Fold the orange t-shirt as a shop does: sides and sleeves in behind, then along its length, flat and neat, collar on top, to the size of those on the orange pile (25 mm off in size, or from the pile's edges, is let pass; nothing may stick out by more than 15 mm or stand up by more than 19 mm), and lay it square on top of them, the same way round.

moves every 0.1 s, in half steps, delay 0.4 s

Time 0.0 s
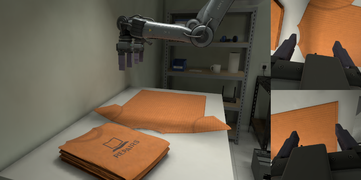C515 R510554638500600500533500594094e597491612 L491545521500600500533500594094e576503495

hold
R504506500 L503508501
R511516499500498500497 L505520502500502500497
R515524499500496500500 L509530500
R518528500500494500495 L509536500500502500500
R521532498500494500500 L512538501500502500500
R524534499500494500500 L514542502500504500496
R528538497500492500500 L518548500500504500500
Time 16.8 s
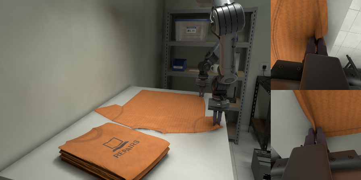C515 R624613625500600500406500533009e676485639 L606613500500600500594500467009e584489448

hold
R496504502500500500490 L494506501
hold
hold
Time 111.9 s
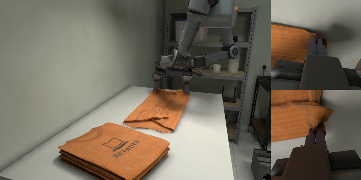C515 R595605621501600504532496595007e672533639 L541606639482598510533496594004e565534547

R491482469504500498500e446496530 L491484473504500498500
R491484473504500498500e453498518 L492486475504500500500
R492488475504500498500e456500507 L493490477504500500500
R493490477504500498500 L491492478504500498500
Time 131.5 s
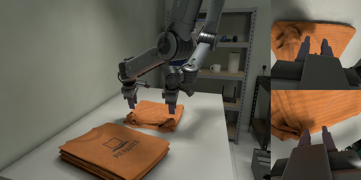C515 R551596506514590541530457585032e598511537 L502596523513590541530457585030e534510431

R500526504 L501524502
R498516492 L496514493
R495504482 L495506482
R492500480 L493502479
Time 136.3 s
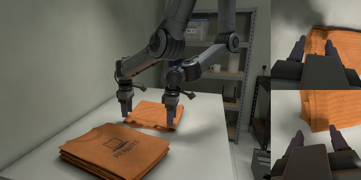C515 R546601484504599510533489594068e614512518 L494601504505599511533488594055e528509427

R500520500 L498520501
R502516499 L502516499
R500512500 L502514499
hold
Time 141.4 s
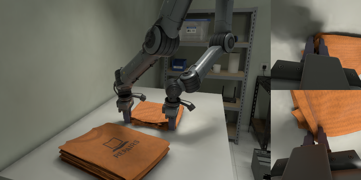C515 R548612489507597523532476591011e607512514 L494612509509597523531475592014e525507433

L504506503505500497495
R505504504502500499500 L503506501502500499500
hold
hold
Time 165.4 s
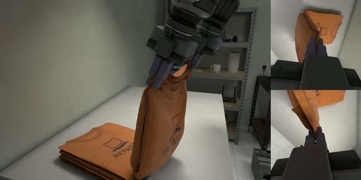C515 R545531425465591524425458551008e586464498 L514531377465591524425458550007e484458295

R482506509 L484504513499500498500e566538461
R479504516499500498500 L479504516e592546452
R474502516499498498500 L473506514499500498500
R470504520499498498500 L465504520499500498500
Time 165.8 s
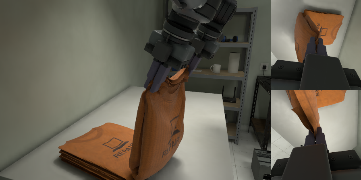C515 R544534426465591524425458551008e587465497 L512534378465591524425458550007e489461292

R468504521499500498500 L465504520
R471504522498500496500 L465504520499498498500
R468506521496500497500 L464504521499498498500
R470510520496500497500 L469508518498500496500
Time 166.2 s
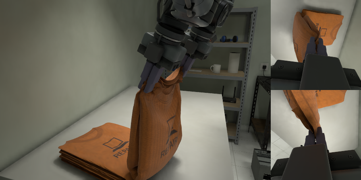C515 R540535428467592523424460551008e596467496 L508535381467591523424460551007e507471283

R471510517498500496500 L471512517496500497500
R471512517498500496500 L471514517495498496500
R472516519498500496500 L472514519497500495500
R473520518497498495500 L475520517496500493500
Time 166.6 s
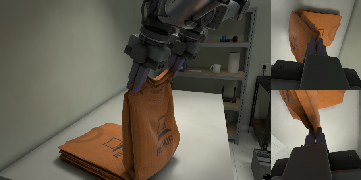C515 R533536433469593521423463552008e609474489 L501536386469593521423462552007e527480285

R473520518495498494500 L474522516495500494500
R473522518495500494500 L473520516495500496500
R475522517497500495500 L475520517497498495500
R475520517497500495500 L475522517496498493500
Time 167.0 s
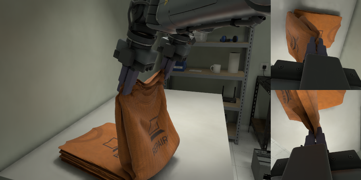C515 R527539437472594519422466553008e617481476 L495539390472594519422466553007e539486294

R477520516497500495500 L477520516496500493500
R479522516497500495500 L478520514495500494500
R479520516495500496500 L478520514495500496500
R478518514495500494500 L477520516497500495500
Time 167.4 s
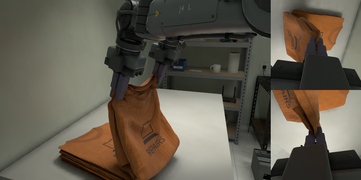C515 R521544441477596515420472553008e620488460 L489544393477596516420472553007e544490304

R480520513496500493500 L481520515497500495500
R481520515497500495500 L481518515497500495500
R482518514497500495500 L481518512495500496500
R483518511497500495500 L481518512495498496500
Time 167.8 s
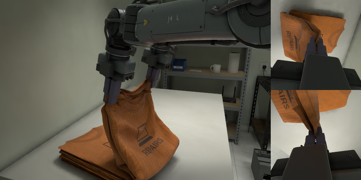C515 R516549445481597512419477554008e616491451 L484549397481597513419477555007e544492314

R481516512497500495500 L482518509497498495500
R484516513497500495500 L485516510497500495500
R487516509496500497500 L487516509497500495500
R487514509496500497500 L487514509498500496500
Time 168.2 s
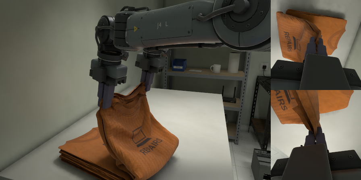C515 R512553447486598510418483555008e610492445 L480553400485598510419482555007e542493322

R488512508498500496500 L488514508498500496500
R489512506498500496500 L488512508496500497500
R489512506498500496500 L490510507496500497500
R492510506498500496500 L492510506498500496500
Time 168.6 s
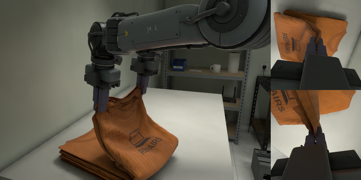C515 R508557450489599507418487555008e604493442 L476557402489599508418487555007e539493328

R492508506498500496500 L491508505
hold
L498502501
R500500500
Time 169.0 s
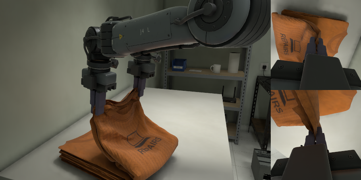C515 R506560451492599506417490556008e600493441 L474560404491599505418490556007e536492332

hold
hold
hold
hold
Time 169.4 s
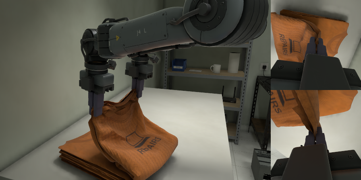C515 R505561452493600505417492556008e598493441 L473561404493600505418491556007e535492334

hold
R502500499 L501500497
R504500498 L503500496 B501499500
R505500497 L504500495 B503499500
R505498497 L505498497 B504499500
R505500493 L506498495 B505499500
R509502491 L510502493 B505499500
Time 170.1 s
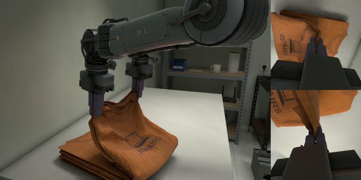C515 R505561452493600505417491556008e598493441 L473561404492600505418491556007e535492334

R512500492 L512502492 B506499500
R513500491 L511500490 B508499500
R513500491 L512498489 B509498500
R512498489 L514500488499500498500 B509498500
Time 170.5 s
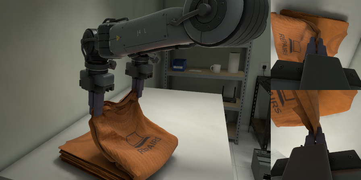C515 R505561452493600505417491556008e598493442 L473561404492600505417491556007e535492334

R518500486 L519500488 B510498500
R517500485 L518500486 B511498500
R516500487 L517500485 B512498500
R519500485 L519500484 B512498500
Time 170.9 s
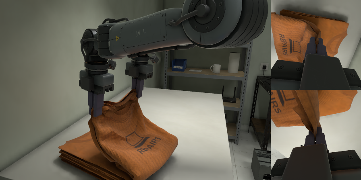C515 R505561452493600505417491556008e598493444 L473561404492600505417491556007e535493333

R522500482 L520500483 B513497500
R522500482 L522500482 B514497500
R523500484 L523500484 B515497500
R522500482 L522500482 B515497500
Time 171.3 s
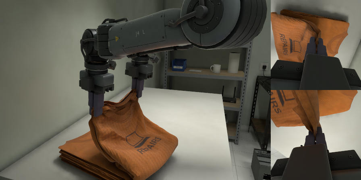C515 R505561452493600505417491556008e598493446 L473561404493600505417491556007e534493333

R524500481 L523500479 B515497500
R526500480 L525500478 B515497499
R525500478 L526500480 B516497499
R526500480 L524500481 B516497500
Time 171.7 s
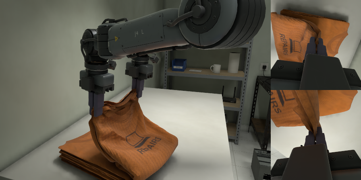C515 R505561452493600505417491556008e598493451 L473561404493600505418491556007e533493332

R526500480 L524500481 B517497500
R525500478 L527500477 B517497500
R526500480 L526500480 B517497500
R527500477 L526500480 B516496500
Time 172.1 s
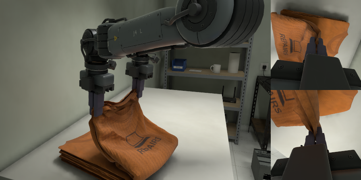C515 R505561452493600505418491556008e598492456 L473561405493600505418491556007e532492331

R525500478 L527500477 B516496500
R526500480 L527500479e508494467 B516497500
R526500480 L523500479e503492467 B516497500
R525500478 L523500479e510492472 B516497500
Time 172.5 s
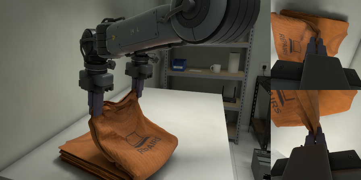C515 R505561452493600505418491556008e597491463 L473561405493600505418491556007e530491330

R525498483 L525500483e515490477 B516497500
R522500482 L524500481e512490476 B515497500
R521500480 L521500480e510490477 B514497500
R522500482 L522502482e510492477 B514497500
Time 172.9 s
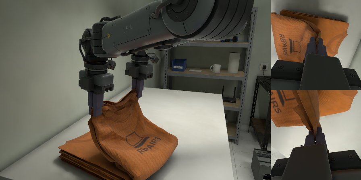C515 R505561452493600505417491556008e595490470 L472561404493600505418491556007e526490328

R521500484 L521500484e509492478 B514498500
R519500485 L519500484e507490478 B513498500
R518500482 L519500484e508490480 B512498500
R519500485 L519500485e506492481 B511497500
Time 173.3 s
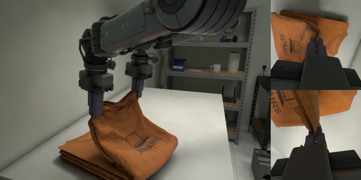C515 R505561452493600505417491556008e593488478 L473561405493600505418491556007e524488327

R516500487 L516500487e504492482 B510498500
R514500488 L514500488e503492485 B510498500
R512500489 L514500488e504492487 B509498500
R513498491 L512500492e503494487 B508498499
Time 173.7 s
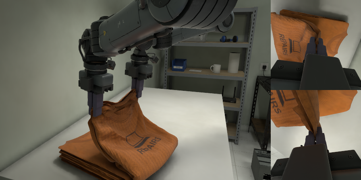C515 R504561452493600505417491556008e589487484 L472561405493600505418491556007e521486326

R512498489 L512500492e501494488 B507499499
R509500491 L509500491e502494490 B506499500
R506500495 L508500494e503496492 B504499501
R507500496 L507500496e502498495 B503499500
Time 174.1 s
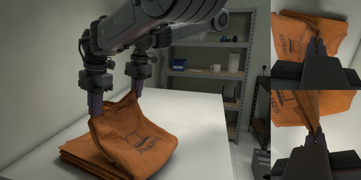C515 R504561453493600505418491556008e586486490 L472561405493600505418491556007e518484325

R505500497 Le500498496 B503500500
R501500497 L501498497e501498497
Le502498499
hold
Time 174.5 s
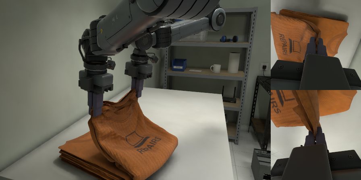C515 R504561452493600505418491556008e584486493 L473561405493600505418492556007e516483324

hold
hold
hold
hold
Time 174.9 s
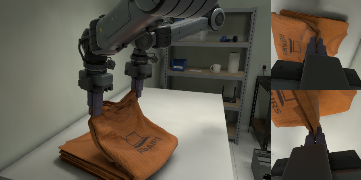C515 R504561452493600505418491556008e584486494 L472561405493600505418492556007e516482324

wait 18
R495500503499500498500 L496500502499500498500
R492500506496500497500 L492500506498498496500
R488500508495500496500 L488502508496498497500
R488502508497498495500 L487502509495500496500
R484502508497500495500 L484502508495500494500
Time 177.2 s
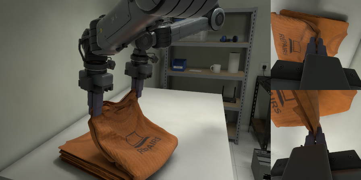C515 R504561452493600505417492556008e584486494 L472561405493600505418492556007e516482324

R484502513496500493500 L486502512496500493500
R483504511495500491500 L483504511496500493500
R483506511494500492500 L480506510494500492500
R480506513494500492500 L480506513494500492500
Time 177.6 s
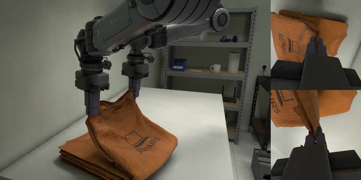C515 R501562454496600502417496555008e585487487 L469562406496600502417496556007e517484329

R481508515495500491500 L481508515494500492500
R480508513495500491500 L481508515494500492500
R481510515494500492500 L478508514493500490500
R480512513493500490500 L480510513494498489500
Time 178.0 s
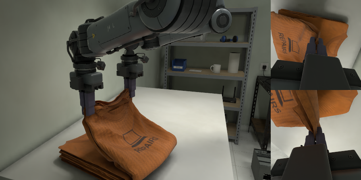C515 R498563457502600498417503556008e584489477 L466563409502600498417503556007e518487338

R480512513494500489500 L480512513494498489500
R480512513494500489500 L481514512493500490500
R482514514493500490500 L482516514493500490500
R481518512493500490500 L482518514493500490500
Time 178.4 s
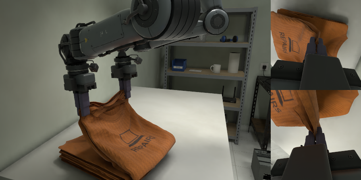C515 R494565459509599494418511556008e578490468 L461565412509599494418511556007e515490348

R481520512493500490500 L481520512493500490500
R484524513493500490500 L482522509493500490500
R485526510494500489500 L485526510493500490500
R487526509495500491500 L488528511494500492500
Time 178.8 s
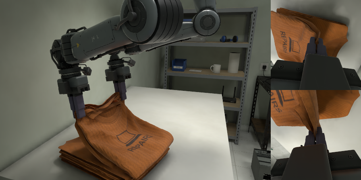C515 R489568462517598488419521555008e569492463 L457568415517598489419521554007e510492357

R485526510494500492500 L485526510495500491500
R488528508494500492500 L488526508496500493500
R488526506496500493500 L488528508495500496500
R492526506497500495500 L489526506495500496500
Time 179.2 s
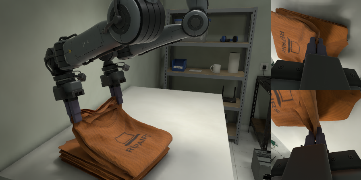C515 R486574464525596484421530554008e558493461 L454574417525595483421530553007e503493365

R492526506498500496500 L491524505497500495500
R492524506498500496500 L492524506
R493522504496500497500 L494522505498500496500
R495520503 L496520505
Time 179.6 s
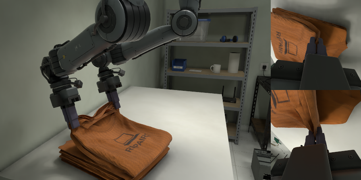C515 R483580466530593480423536552008e549492463 L451580419529593480422536552007e496493372

R495520503499500498500 L495520503499500498500
R497518504 L496520502
R496516505499500498500 L495518503499500498500
R497516504 L496516502
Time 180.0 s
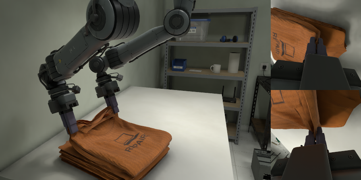C515 R482585467532592478424539552008e543492465 L450585420532592478424539552007e490492376

R496514502 L496514502
R498512501 L498512501
R498510501499500498500 L500510500
R500506500
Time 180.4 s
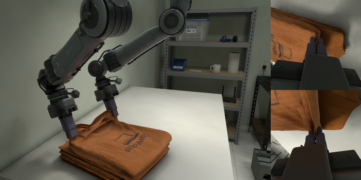C515 R481589468533592478424540551008e539491467 L449589420533592478424540551007e486490379

R500502500
hold
hold
hold
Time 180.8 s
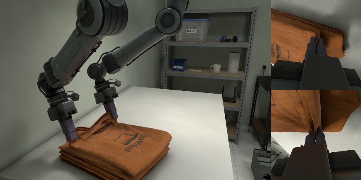C515 R480592468534591477424541551008e536490468 L448592420533592478424540551007e484490381

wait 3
R500502500 L498502501497498499500
R498502501 L498504501
R497504504501500502500 L497504504500500500500
R497506504 L499506503
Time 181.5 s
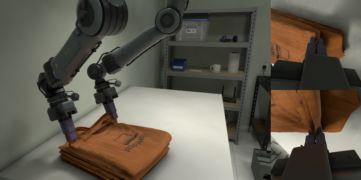C515 R480592468534591477424541551008e535490468 L448592420533592478424540551007e484490381

R499506503 L499508503501500502500
R495504503501500502500 L496506502
R498506501 L496504502
R500506500501500502512 L496504502500500500513
